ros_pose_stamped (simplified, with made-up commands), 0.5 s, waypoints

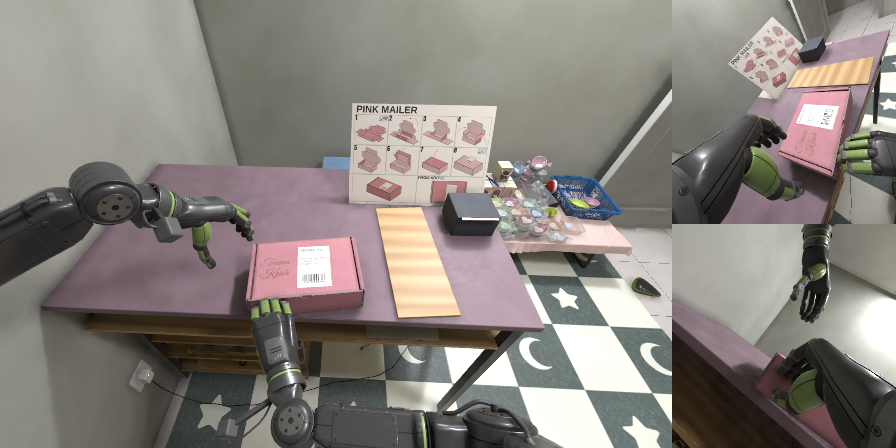R 372 172 843, 72 31 -62, 57 25 78, 20, tips 15 29 125, 21 64 125, 4 64 125, -12 65 121, -27 67 109. L 435 226 999, -1 -9 -100, -81 59 -4, 70, tips 15 -4 125, 21 -89 126, 4 -90 125, -13 -90 121, -28 -92 108. Base. Head 3 46. Camera 77 5 1430, 71 3 -71, 5 -100 0
right_pose: {position: {x: 0.3723, y: 0.1720, z: 0.8434}, orientation: {x: 0.494, y: 0.753, z: 0.363, w: 0.241}}
right_gripper: {position: 0.0196}
right_thumb: {thumb_x: 0.0151, thumb_y: 0.0293, thumb_z: 0.1245}
right_index: {index_x: 0.0209, index_y: 0.0641, index_z: 0.1254}
right_middle: {middle_x: 0.0040, middle_y: 0.0639, middle_z: 0.1252}
right_ring: {ring_x: -0.0123, ring_y: 0.0649, ring_z: 0.1212}
right_little: {little_x: -0.0274, little_y: 0.0668, little_z: 0.1093}
left_pose: {position: {x: 0.4350, y: 0.2255, z: 0.9987}, orientation: {x: 0.453, y: -0.891, z: 0.036, w: 0.023}}
left_gripper: {position: 0.0702}
left_thumb: {thumb_x: 0.0153, thumb_y: -0.0042, thumb_z: 0.1248}
left_index: {index_x: 0.0211, index_y: -0.0892, index_z: 0.1257}
left_middle: {middle_x: 0.0041, middle_y: -0.0896, middle_z: 0.1251}
left_ring: {ring_x: -0.0127, ring_y: -0.0901, ring_z: 0.1213}
left_little: {little_x: -0.0277, little_y: -0.0918, little_z: 0.1082}
base: {forward: 0.0000, left: 0.0000, turn_left: 0.000}
head: {pan: 0.050, tilt: 0.800}

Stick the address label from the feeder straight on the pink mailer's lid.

right_pose: {position: {x: 0.3928, y: 0.1785, z: 0.8445}, orientation: {x: 0.494, y: 0.752, z: 0.364, w: 0.241}}
right_gripper: {position: 0.0204}
right_thumb: {thumb_x: 0.0148, thumb_y: 0.0285, thumb_z: 0.1247}
right_index: {index_x: 0.0209, index_y: 0.0636, index_z: 0.1253}
right_middle: {middle_x: 0.0039, middle_y: 0.0642, middle_z: 0.1255}
right_little: {little_x: -0.0275, little_y: 0.0667, little_z: 0.1093}
left_pose: {position: {x: 0.4349, y: 0.2256, z: 0.9985}, orientation: {x: 0.453, y: -0.891, z: 0.036, w: 0.023}}
left_gripper: {position: 0.0701}
left_thumb: {thumb_x: 0.0154, thumb_y: -0.0043, thumb_z: 0.1248}
left_index: {index_x: 0.0211, index_y: -0.0894, index_z: 0.1257}
left_middle: {middle_x: 0.0042, middle_y: -0.0896, middle_z: 0.1249}
left_ring: {ring_x: -0.0126, ring_y: -0.0901, ring_z: 0.1212}
left_little: {little_x: -0.0280, little_y: -0.0915, little_z: 0.1084}
base: {forward: 0.0002, left: 0.0000, turn_left: 0.000}
